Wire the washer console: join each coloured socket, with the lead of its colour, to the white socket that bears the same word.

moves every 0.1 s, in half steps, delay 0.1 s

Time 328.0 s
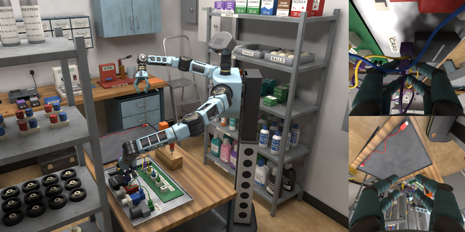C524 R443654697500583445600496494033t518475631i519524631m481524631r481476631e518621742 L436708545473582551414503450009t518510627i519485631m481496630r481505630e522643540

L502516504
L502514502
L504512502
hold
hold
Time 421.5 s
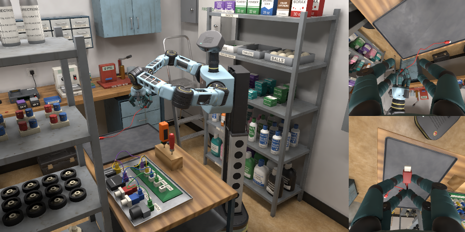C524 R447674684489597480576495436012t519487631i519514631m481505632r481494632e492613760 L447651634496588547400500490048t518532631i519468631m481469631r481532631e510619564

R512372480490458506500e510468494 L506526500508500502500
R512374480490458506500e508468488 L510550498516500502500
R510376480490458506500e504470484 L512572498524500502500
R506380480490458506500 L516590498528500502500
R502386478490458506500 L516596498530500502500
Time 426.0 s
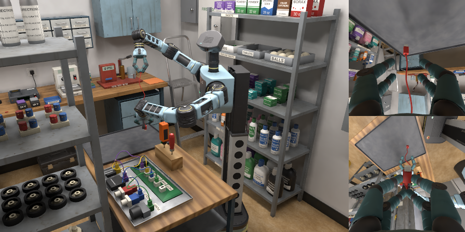C524 R447613672504591458600500510012t519487631i519514631m481504632r481494632e492599744 L450685645493568573400500490048t518532631i519468631m481469631r481532631e515641558

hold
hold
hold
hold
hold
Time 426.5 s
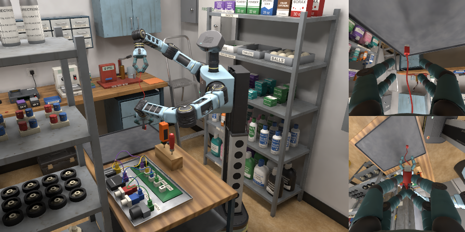C524 R447613672504591458600500510012t519487631i519514631m481504632r481494632e492599744 L450685645493568573400500490048t518532631i519468631m481469631r481532631e515641558

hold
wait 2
L502502506498502500500t500496500i500504500m500503500r500496500
L502506510494504500500t500496499i500506499m500506499r500494499
L500514518490506500500t500496500i500503500m500503500r500497500
L498520524486510502500t500495499i500507499m500507499r500493499
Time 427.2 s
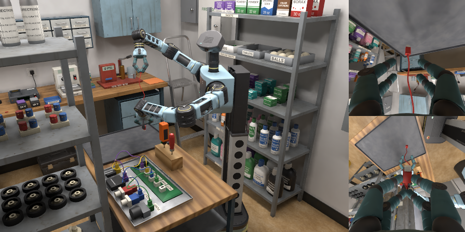C524 R447613672504591458600500510012t519487631i519514631m481504632r481494632e492599744 L450686646494569572400500491043t518530631i519471631m481471631r481529631e514641559

L498526530484512502500t500499500i500499500m500499500r500501500
L498528532482514500500i500499500m500499500r500501500
L500526534482512500500
L500524530484512500500
L500520524486510502500t500501500
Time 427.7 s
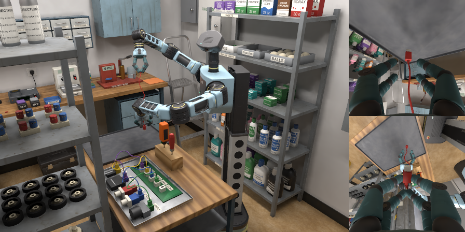C524 R447613672504591458600500510012t519487631i519514631m481504632r481494632e492599744 L449692652501578562400500501039t518527631i519472631m481472631r481527631e507640566

L502514516
L502506510494504500500
hold
hold
hold
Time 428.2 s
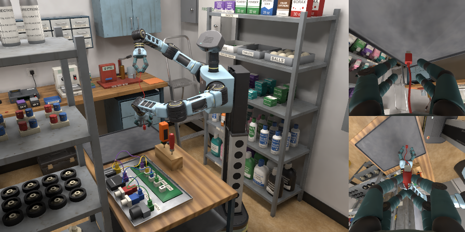C524 R447613673504591458600500510012t519487631i519514631m481504632r481494632e492599744 L449695655503582558400500506040t518528631i519472631m481472631r481528631e503640571

Rt500514494i500478490m500476485r500523486 L502504504t500495500i500505500m500505500r500495500
Rt500524487i500465478m500463471r500536473 L502508508500500502500
Rt500533478i500455463m500454454r500545456 L502516516498502502500t500498500i500501500m500501500r500499500
Ri500455462m500454453 L502518520t500492498i500514497m500514497r500486497
L502518524498502502500t500499500i500501500m500501500r500499500
Rt500531480r500544456 L502514524t500489497i500517495m500517495r500483495
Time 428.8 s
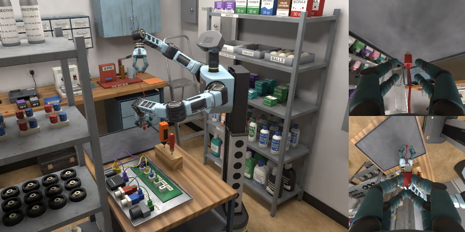C524 R447613672504591458600500510010t519488630i519514631m481504632r481495632e492599744 L449697657503582557400499507032t518524631i519476631m481476631r481524631e502641573

Ri500454461 L504510520t500503501i500495501m500495501r500505501
L504504514
hold
hold
hold
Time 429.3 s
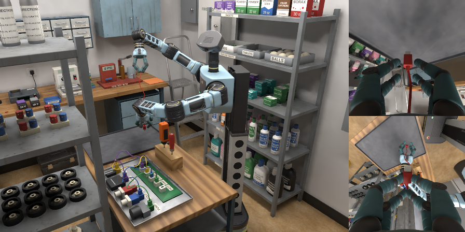C524 R447613673504591458600500510010t519488630i519514631m481504632r481495631e492599744 L449700661503582557400499507028t518522631i519479630m481479630r481521630e501642576

Lt500496500i500504500m500504500r500496500
hold
L502500500t500496500
Lt500496500i500504500m500504500r500496500
Lt500496500i500504500m500504500r500496500
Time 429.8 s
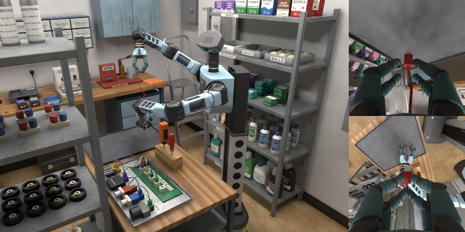C524 R447613673504591458600500510010t519488630i519514631m481504632r481495631e492599744 L449700661503582557400499507023t518519631i519481631m481481631r481519631e501642576

Lt500496500m500504500
Lt500496500i500504500m500504500r500496500
Lt500496500i500504500m500504500r500496500
Lt500501500i500499500m500504500
Lm500504501r500496501
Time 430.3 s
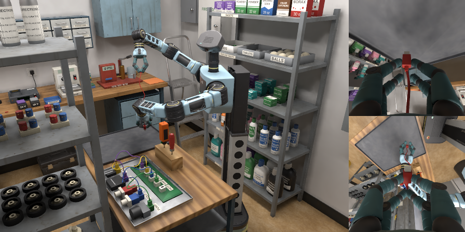C524 R447613673504591458600500510010t519488630i519514631m481504632r481495631e492599744 L449700661503582557400499507015t518515631i519484631m481485631r481515631e501642576

Lm500504501r500496501
Lm500504500r500496500
Lm500506500r500495500
Lr500494500
Lt500493498i500510497m500510496r500490496
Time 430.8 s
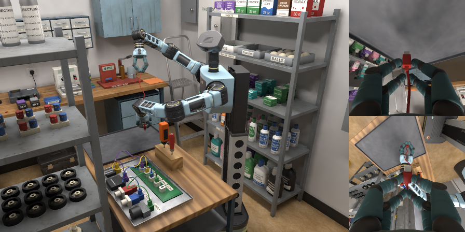C524 R447613673504591458600500510010t519488630i519514631m481504632r481495631e492599744 L449700661503582557400499507017t518516631i519483631m481492631r481509631e501642576

Lt500480491i500530485m500528482r500472482
Lt500499500i500501500m500503499r500497499
Lt500487495i500519491m500522488r500478488
Lt500476486i500536476m500537471r500463471
Lt500468479i500544464m500544457r500456457
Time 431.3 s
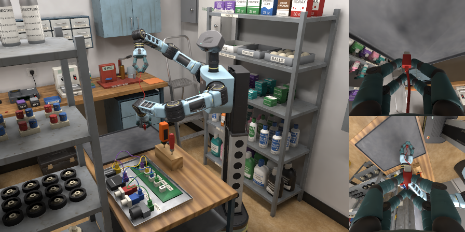C524 R447613673504591458600500510010t519488630i519514631m481504632r481495631e492599744 L449700661503582557400499507013t518514631i519485630m481494631r481506631e501642576

L502490496498500500500t500470480r500457458
L504478490i500544464r500457458
R504508502498500500500 L504456478496498500500e504468486
R504522504496500500500 L506430464494496500500e512456474
R502548508494500500500 L506408452490494500500
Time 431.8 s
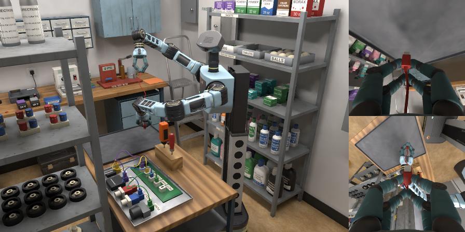C524 R447613673504591458600500510010t518488630i519514631m481504632r481495631e492599745 L449697660503583556400499507010t518512629i519486630m481495631r481504631e501639575

R500578514490500500500e498540552 L506396446490494500500
R500604520486500498500e500554566 L506390444490494498500
R502618524484500498500e504564570 L506386444490492498500
R502624522484500498500e506568564 L506386452488492498500
R502626518484500498500e508568554 L506386462488492498500
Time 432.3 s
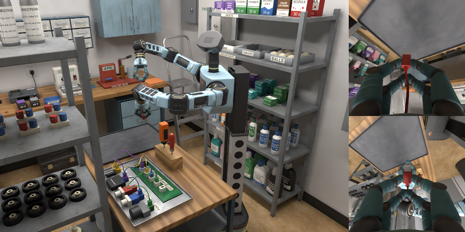C524 R447628675504587452600500509010t518488630i519514631m481504632r481495631e492609757 L450677649500586550400499502010t518512629i519486630m481495631r481504631e506627567

R502622504484500498500 L504384480488494498500
R504618488484500498500 L502384498488494498500
R504612472486500500500 L500384512488494498500
R506608458486500500500 L500384518488494500500
R508606450486500500500 L500386520490492500500t501472482i500545463
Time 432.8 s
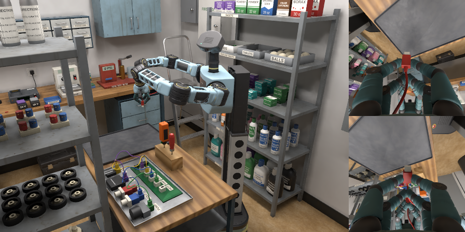C524 R447659675506580440600500510010t518488630i519514631m481504632r481495631e493623765 L450649643498591542400500496010t518512629i519486630m481495631r481504631e507615570

R508604446486500500500 L500392520490492500500
R508602446488500500500 L500410518492494500500
R506598448488500500500 L502432514494496500500
R506584454490500500500 L502458508
R504562464492500500500 L502478504
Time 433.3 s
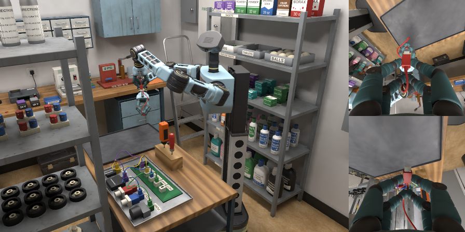C524 R448682663507574433599500510010t518488630i519514631m481504632r481495631e490635761 L450626648497594535400500491010t519512629i519486630m481495631r481504631e505604581

R504538476494502500500
Lt499471481i500544464
hold
R502500500 L504500500
hold
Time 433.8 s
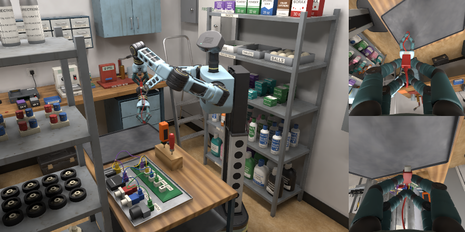C524 R448691658507570429600500510010t518488630i519514631m481504632r481495631e489640759 L449624648497594534400500490010t518512629i519486630m481495631r481504631e505602583

hold
R502496500i500455463m500455454
Rt500522487i500463474m500464469r500535471
R504494500t500501498i500489494m500494492r500505493
Rt500483501i500514500m500523499r500478499
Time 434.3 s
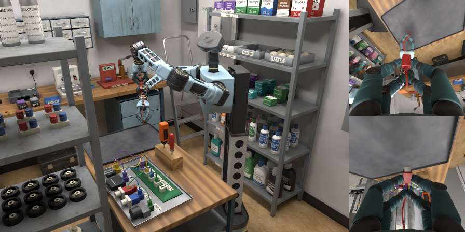C524 R448691658507571429600500509010t518488630i519514631m481504632r481495631e489640759 L449624648497594534400500490010t518512629i519486630m481495631r481504631e505602583

R502494504t500480501i500519500m500530499r500474500e498492498
R500490512t500480501i500523501m500530501
R500484524498500500500t500491500i500512500m500516500
R500478532496500500500t500498500i500504500m500505500
R500472536494500500500t500502500
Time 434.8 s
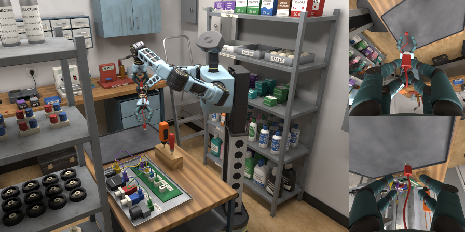C524 R448689661507570429600500509051t518466631i519533631m481533631r481470631e489638760 L449624648497594534400500490010t518512629i519486630m481495631r481504631e505602583

R500466536
R500460530
R500456524
R500464516
R500472510
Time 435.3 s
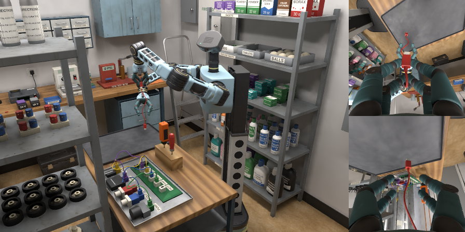C524 R447681668507568427600500509049t518468631i519533631m481533631r481468631e493637766 L449624648497594534400500490010t518512629i519486630m481495631r481504631e505602583

R502484506
R502492502
hold
hold
hold
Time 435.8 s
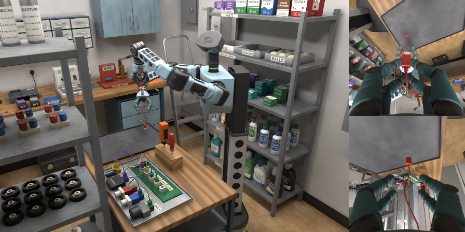C524 R447678669507568427600500509049t518468631i519533631m481533631r481468631e494635767 L449624648497594534400500490010t518512629i519486630m481495631r481504631e505602583

hold
hold
hold
hold
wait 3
R506506498502504500500t500503500i500495500m500494500r500506500
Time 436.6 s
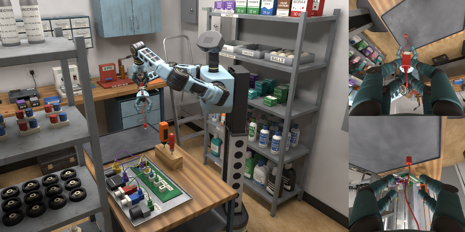C524 R447678669507568427600500509049t518468631i519533631m481533631r481468631e494635767 L449624648497594534400500490010t518512629i519486630m481495631r481504631e505602583

R512514496506508500500t500515497i500477494m500477494r500523494
R518528492514518500500t500506500i500491499m500491499r500509499
R522538488518524498500t500519494i500473490m500473490r500527490
R520542484520524498500t500495502i500509503m500509503r500490503
R516540478518522498500t500493502i500511503m500511503r500488503
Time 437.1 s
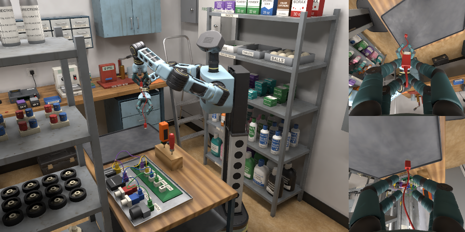C524 R449683668501573432600499500022t518479629i519517628m481517628r481484628e494634767 L449624648497594534400500490010t518512629i519486630m481495631r481504631e505602583

R508536474514518500500
R502530472510514500500
R500522476506510500500
R500514482504506500500
hold
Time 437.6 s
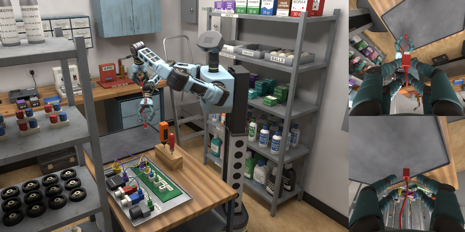C524 R451691663493580440599499487039t518472631i519527631m481527631r481473631e490631762 L449624648497594534400500490010t518512629i519486630m481495631r481504631e505602583

R502502496
hold
hold
R502502496502500500500t500504499i500495499m500495499r500505499
R502508494502502500500t500515496i500478494m500478493r500523493
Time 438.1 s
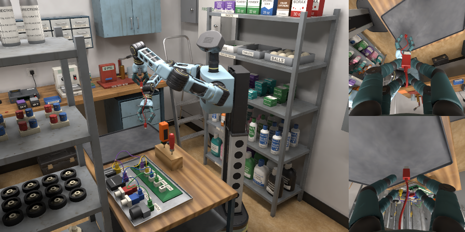C524 R450692662492580441599499486040t518472631i519528631m481527631r481472631e489631761 L449624648496594534400500490010t518512629i519486630m481495631r481504631e505602583

R502514488502504500500t500504499i500494499m500494499r500506499
R500518484502506500500t500516495i500476491m500476491r500524491
R500516480t500495502i500508503m500508503r500492503
R500512482502502498500t500495502r500491503
R500508484
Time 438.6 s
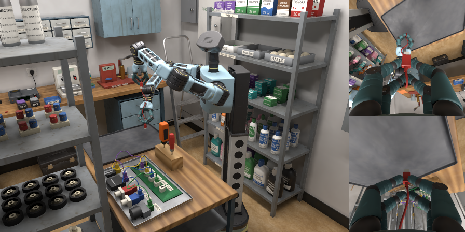C524 R450696658491581442599499483013t518483629i519512628m481512628r481488628e488632757 L449624648496594534400500490010t518512629i519486630m481495631r481504631e505602583

R500504488i500507502
hold
hold
hold
Rt500504500i500495500m500495500r500505500
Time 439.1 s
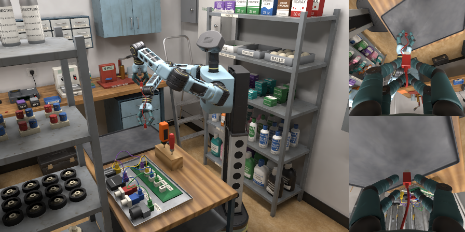C524 R450697657492582443599498483030t518477631i519523631m481523631r481477631e486632755 L449624648497594534400500490010t518512629i519486630m481495631r481504631e505602583

hold
Rt500504500i500495500
Rt500504500i500495500m500495500r500505500
Rt500504500i500495500m500495500r500505500
Rt500504500i500495500
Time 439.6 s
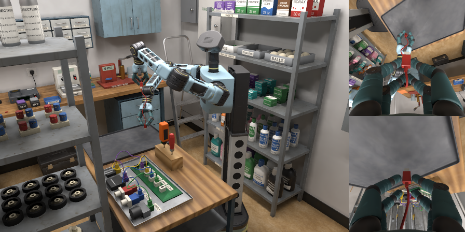C524 R450696657492582443599498483020t518482631i519517631m481518631r481482631e486632755 L449624648497594534400500490010t518512629i519486630m481495631r481504631e505602583

Rt500504500i500495500m500495500r500505500
Rt500499500i500499500m500495500r500505500
Rt500499500m500495500r500505500
Ri500500499m500495500r500505500
Rm500495500r500505500
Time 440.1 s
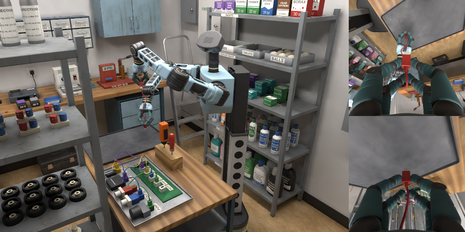C524 R450696657492582443599498483016t518483631i519515632m481511631r481489631e486632755 L449624648497594534400500490010t518512629i519486630m481495631r481504631e505602583

Rm500495500r500505500
Rt500507498i500489496m500491496r500509496
Rt500521491i500469484m500473483r500527483
Rt500531481i500457467m500460465r500540465
Rt500533479i500455462m500458460r500542460
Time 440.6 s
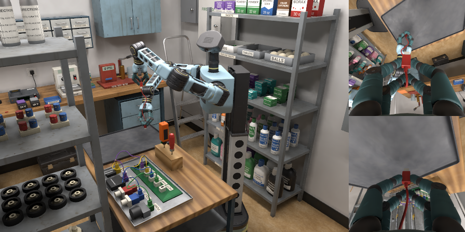C524 R450696657492582443599498483011t518485631i519512631m481505630r481495630e486632755 L449624648497594534400500490010t518512629i519486630m481495631r481504631e505602583

R502494504t500532479
R502484510500498502500t500531480i500455461
R500466520500494502500e508482514 L502500494
R498448532502490502500e512480522 L502504486
R494430530502486500500e512480520 L500512472502500500500
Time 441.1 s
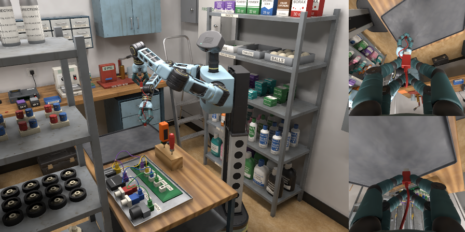C524 R449693659492582443599499485010t518487630i519512631m481505630r481496630e487631757 L449624647497594534400500490010t518512629i519486630m481495631r481504631e505602583

R486420518502482500500e502484502 L498520456504498500500
R474414494502480500500e488480474 L496528440506498500500
R464410468502478500500 L494530428508498500500
R458410450504478502500 L494534424508498500500
R454408442502478502500 L494534424508500500500
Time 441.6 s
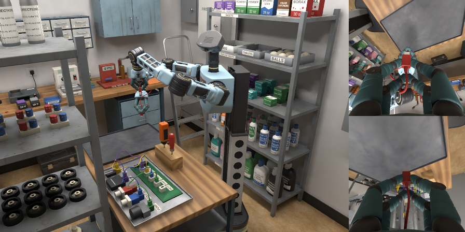C524 R444675659500583444600499499010t518487630i519512631m481505630r481496630e487626756 L448629636496592538401500489010t518512629i519486630m481495631r481504631e507606574

R454412442502480502500 L494534424508500500500
R458416446502480502500 L494534426508498500500
R466428456502484502500 L494532428508498500500
R474444466500488502500 L494532428508498500500
R486466480 L496534428506498500500
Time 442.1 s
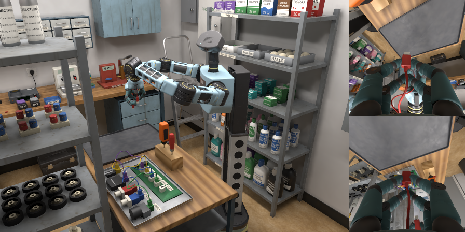C524 R434656647509584446599500515010t518487630i519512631m481505630r481496630e482620735 L446637619496589545401501488010t518512629i519486630m481495631r481504631e513614563

R494484492500496502500 L494534428506498500500
R500494500 L494534430506498500500e518518478
L494532430508498500500
L494532430508498500500
R502500504500502500500 L494532428508498500500
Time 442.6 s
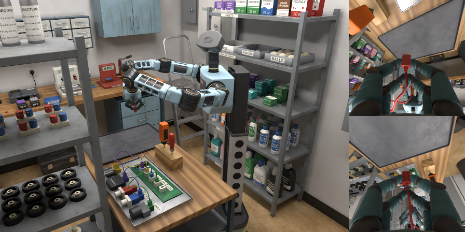C524 R433653645509584446598500518010t518487630i519512631m481505630r481496630e482619728 L445645602495586550401502487010t518512629i519486630m481495631r481504631e518619557

L494532430506500500500
L496532434506500500500
L496526446
L498518460504498500500
R504498502 L500510476
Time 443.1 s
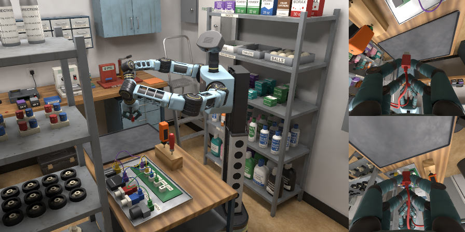C524 R433653645509584446599500517010t518487630i519512631m481505630r481496630e482619728 L443652587495584555401503487010t518512629i519486630m481495631r481504631e521624554

hold
hold
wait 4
R502498506t500530482i500455460 L502498506
hold
hold
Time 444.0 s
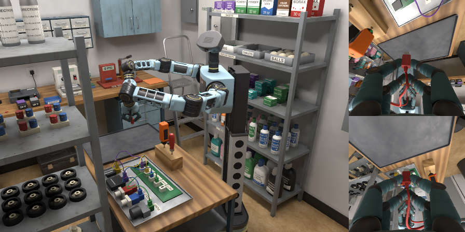C524 R433653645509584446599500517010t518487630i519512630m481505630r481496630e482619728 L443653585495583555401503486010t518512629i519486630m481495631r481504631e521624553

hold
hold
B500501501
B500504508
B501510522
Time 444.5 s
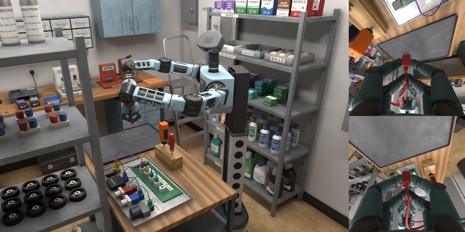C524 R433653645509584446599500517010t518486630i519512630m481505630r481496630e482619728 L443653585494583555401503486010t518512629i519486630m481495631r481504631e521624553

B501518539
B502525553
B502529563
B501532568
B501533570
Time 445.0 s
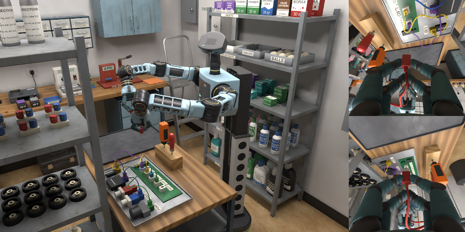C524 R438653614517584448595500532010t518486630i519512630m481505630r481496630e474619704 L457653556486583554404503471010t518512629i519486630m481495631r481504631e540624537

B501531568
B501528562
L500496508 B501524552
B501518538
B501510523
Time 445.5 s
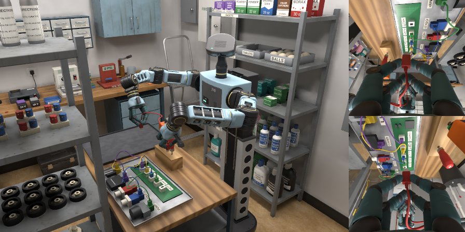C524 R458653568529584454584500554010t518486630i519512630m481505630r481496630e471619664 L490653516474583549414503449010t518512629i519486630m481495631r481504631e574624517

hold
hold
hold
hold
hold
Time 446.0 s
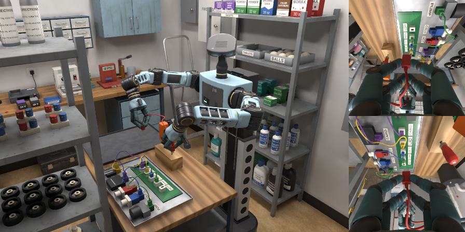C524 R461653562531584455582500557010t518486630i519512630m481505630r481496630e471619658 L495653512472583548416503446010t518512629i519486630m481495631r481504631e580624515

hold
Ri500454459
hold
hold
hold
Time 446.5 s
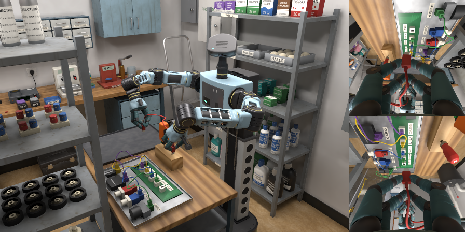C524 R461653561531584455582500557010t518486630i519512630m481505630r481496630e471619657 L496653511472583548416503446010t518512629i519486630m481495631r481504631e580624515

hold
R498508508 L496512506
R490518514 L488528512
R478534524 L476554522
R468548530502498498500 L466576528
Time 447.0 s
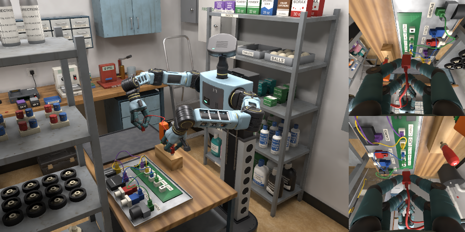C524 R460655562531584455582500557010t518486630i519512630m481505630r481496630e471620658 L494656512472583548416503446010t518512629i519486630m481495631r481504631e580625515

R464558532 L460594534500498498500
R464558532502498498500 L458604534
R474546528 L462604534498498498500
R482532522 L468600530
R492516514 L476592526
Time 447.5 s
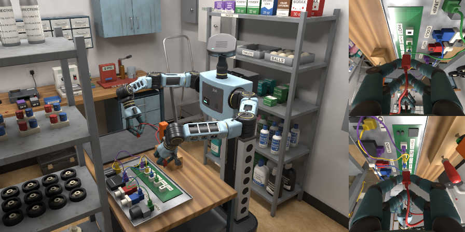C524 R453666568533584457582498558010t518486630i519512630m481505630r481496630e468626661 L486676518473583548416504445010t518512629i519486630m481495631r481504631e574632515

R498506508 L484586520
L492576516
L496566512
L500552508
L500540504
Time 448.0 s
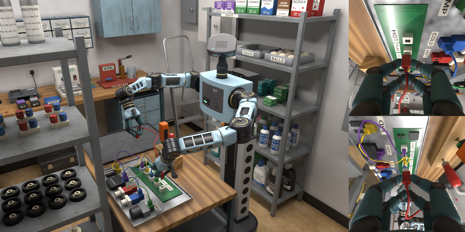C524 R452669569532584457582498558010t518486630i519512630m481505630r481496630e468627662 L482696522473584548416504445010t518512629i519486630m481495631r481504631e570640517

L502526502
L502514502
hold
L502500504
hold
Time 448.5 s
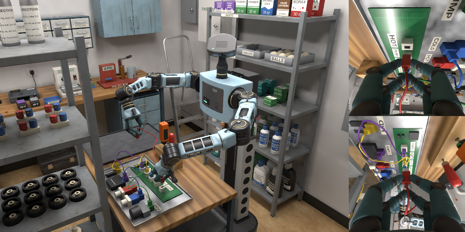C524 R452669569532584457582498558010t518486630i519512630m481505630r481496630e468627662 L482701522473584547417504445010t518512629i519486630m481495631r481504631e570642517

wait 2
L502508502
Ri500454458 L502516502
L500522504
L498520508
L498518510
